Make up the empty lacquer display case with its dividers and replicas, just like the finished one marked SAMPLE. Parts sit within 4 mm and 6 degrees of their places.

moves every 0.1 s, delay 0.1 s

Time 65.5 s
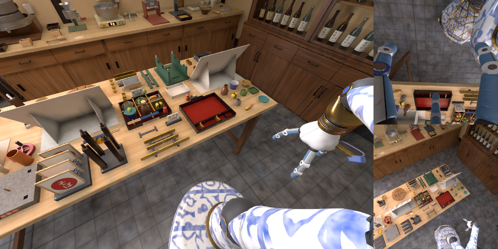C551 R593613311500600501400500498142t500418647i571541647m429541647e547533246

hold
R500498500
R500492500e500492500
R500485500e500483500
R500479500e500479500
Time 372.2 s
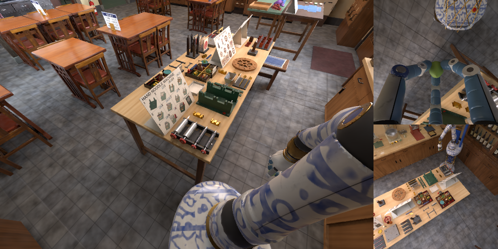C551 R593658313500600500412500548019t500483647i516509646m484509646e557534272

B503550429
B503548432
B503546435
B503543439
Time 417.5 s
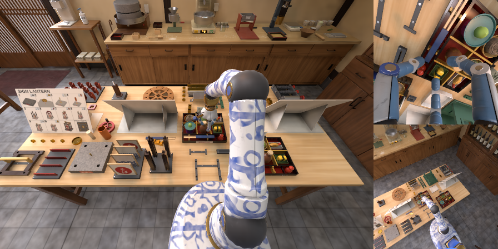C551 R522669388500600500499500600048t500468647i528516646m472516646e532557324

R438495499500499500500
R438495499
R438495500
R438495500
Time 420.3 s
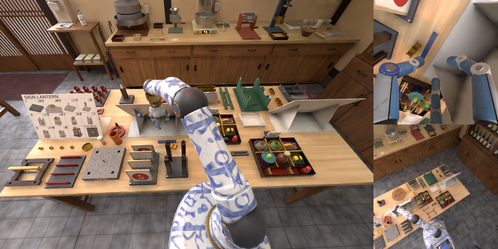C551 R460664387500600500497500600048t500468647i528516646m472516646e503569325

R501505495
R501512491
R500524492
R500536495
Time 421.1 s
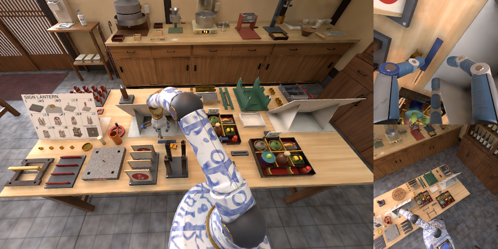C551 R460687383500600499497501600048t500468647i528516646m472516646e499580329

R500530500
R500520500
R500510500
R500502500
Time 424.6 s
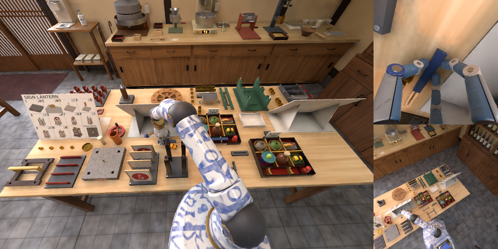C551 R460703383500600501498499600026t500476647i516510647m483511647e496588332

Rt500514495i488492493m514491493
Rt500518492i483489489m519488489
Ri484489490
Ri490490493m510490493
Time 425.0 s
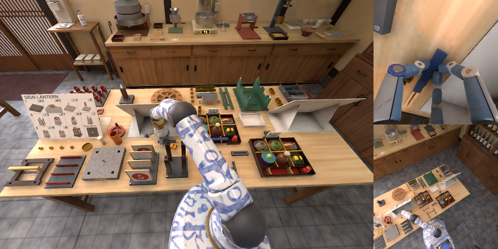C551 R460703383500600501498499600013t500480646i507509642m494509642e496588332

Rt500515493i491490494m509490494
hold
hold
R500492499
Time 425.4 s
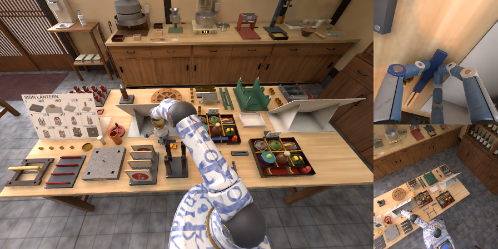C551 R460703383500600501498499600012t500480646i507509643m494509643e496588332

R500481499
R500465500
R503454499499501500500
R516451496499507500500
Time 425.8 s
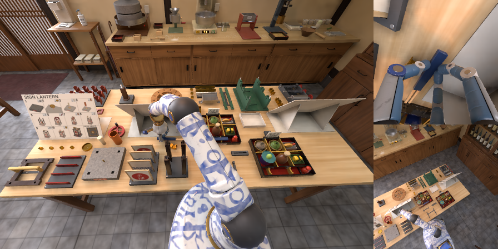C551 R460689383500600501499499600012t500480646i507509643m494509643e499578329

R532456491500515500500
R547471486500522500500
R557487483500527500500
R562496483499529500500
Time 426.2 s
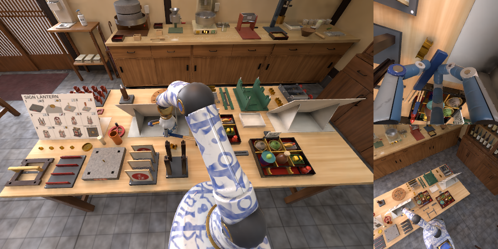C551 R479676378499600502529499596012t500480646i507509643m494509643e509561321

R562499482499529500500
R561500481499529500500
R561500481500529500500
R562500482500529499500
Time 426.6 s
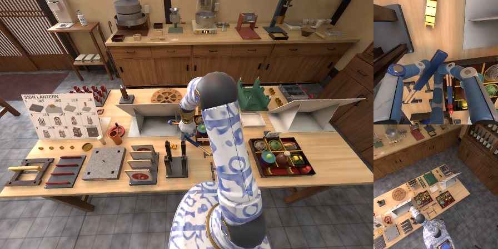C551 R506676370499600502568499573012t500480646i507509643m494509643e519552316

R561500482499529500500
R560500482499529500500
R561499482500528500500
R560499482500528500500
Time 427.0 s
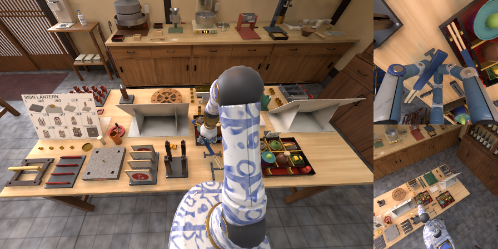C551 R534676362499600502593500537012t500480646i507509643m494509643e529547312

R560500482500529500500
R560500482499529500500
R561500482499528500500
R561500482500528500500
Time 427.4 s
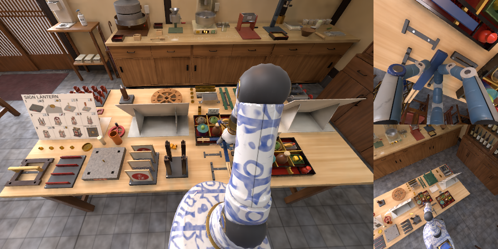C551 R561676354499600502600501493012t500480646i507509643m494509643e540546311

R560500482500528500500
R560500482500528500500
R560500483500528500500
R561499483500529500500
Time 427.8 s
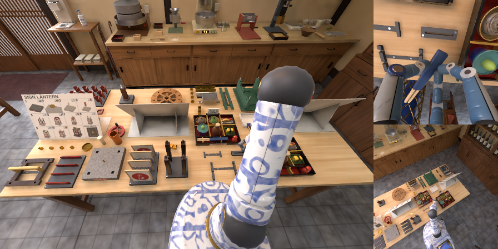C551 R588676346499600503587502450012t500480646i507509643m494509643e552548312

R560499482500529500500
R560500482500529500500
R560500482500528500500
R561499482500528500500
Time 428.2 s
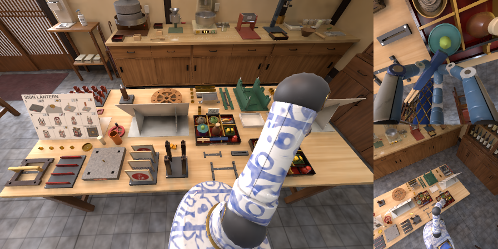C551 R615676339499600503557503418012t500480646i507509643m494509643e564554314

R560500482500529500500
R559504483501528500500e534522501
R555509484501526500500
R543520486500520500500
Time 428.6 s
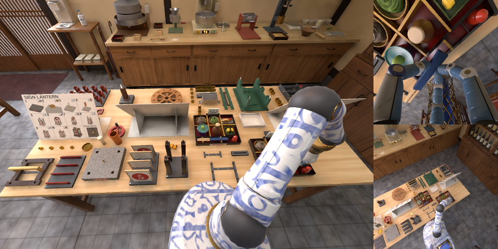C551 R641678331499600504517504402012t500480646i507510643m494509643e579565315

R530531491500514500500
R515530497501507499500
R504523499501502499500
R500512500
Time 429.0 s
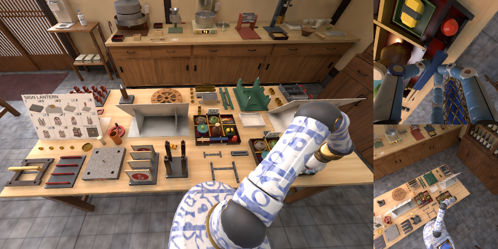C551 R650690328499600504503504400012t500480646i507510643m494509643e588575316

hold
hold
hold
hold
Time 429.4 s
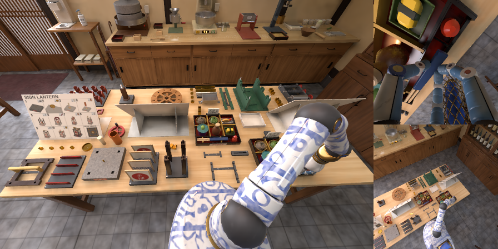C551 R650691328500600504504504400012t500480646i507510643m494509643e588576317

R498501502498499500500
R497502505495499500500
R496503507493498500500
R496504506493498500500
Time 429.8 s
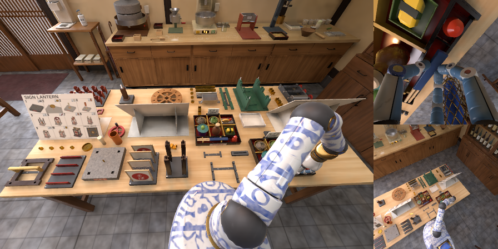C551 R649692330500600498506498400012t500480646i507510643m494509643e586578320

R498506503495499500500
R499507502
hold
R500501500
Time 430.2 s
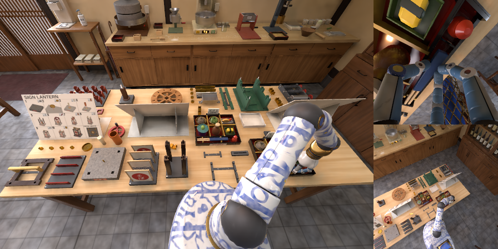C551 R648694331499600494506494400012t500480646i507510643m494510643e585581323

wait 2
Rt500514494i491491493m509491493
Rt500509496i497494496m503494496
R500500499t500500499i507500501m492501501
Rt500493501i515505503m485505503
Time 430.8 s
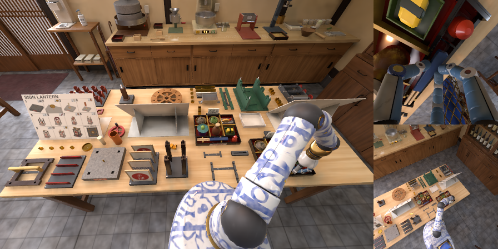C551 R648695331499600494507494400014t500480645i508510643m493510643e586581323

Rt500492502i516505504m483506504
R500499500i513503503m487503503
Rt500494501i505500501m494500501
hold
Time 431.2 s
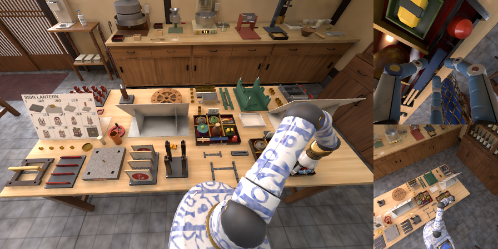C551 R648694331500600494507494400038t500474647i524514647m477514647e586581323

hold
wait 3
R500499500t500499501
R500494500
R500489500t500501500
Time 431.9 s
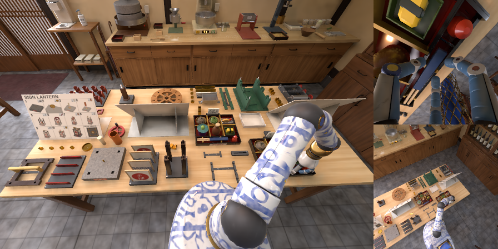C551 R648693331500600494507494400040t500471647i524513647m476514647e585580322

R500486500t500502500
R500487500
R500492500t500501500
hold
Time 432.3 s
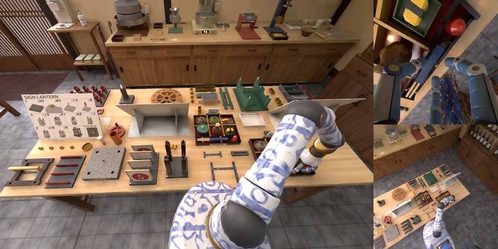C551 R648688331500600494507494400038t500473647i524513647m476514647e584577322

hold
R500491500t500498500i502501500m498501500
R500480500t500493500i506504500m494504500
R500466500t500487500i511507500m489506500
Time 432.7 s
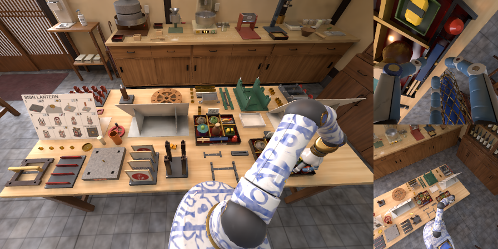C551 R648684331500600494507494400043t500470647i526515647m474515647e583575321

R499455501500499500500t500484500i514508500m486508500
R497447506500495501500t500483500i516509500m484509500
R496443512500490501500t500483500i516509500m484509500
R493446523500483501500t500483499i516509499m484509499
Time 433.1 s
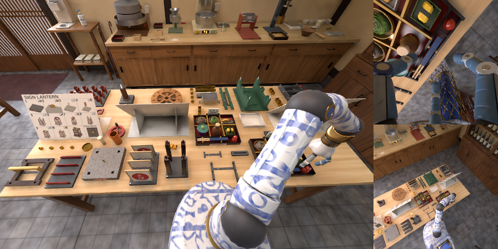C551 R647661334500600495515495401084t500449647i543525647m457525647e576564317

R490452532501477502500t500483499i516509499m484509499
R488464537501473502500t500482500i516509500m484509500
R488476540501470502500t500482500i516509500m484509500
R487486542501469502500t500487500i513507500m487508500
